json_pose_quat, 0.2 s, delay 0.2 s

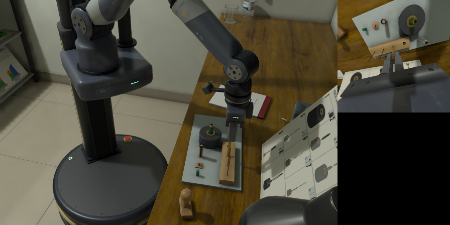R 572 225 109, 4 0 -100, -78 63 -3, 9. Base. Camera 1078 -259 716, -69 38 -61, 47 88 1
{"arm": {"position": [0.572, 0.225, 0.109], "rotation": [0.020, -0.430, 0.903, -0.008], "gripper": 0.009}, "base": [0.000, 0.000, 0.000]}

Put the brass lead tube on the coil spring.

{"arm": {"position": [0.572, 0.226, 0.118], "rotation": [0.021, -0.430, 0.903, -0.008], "gripper": 0.000}}
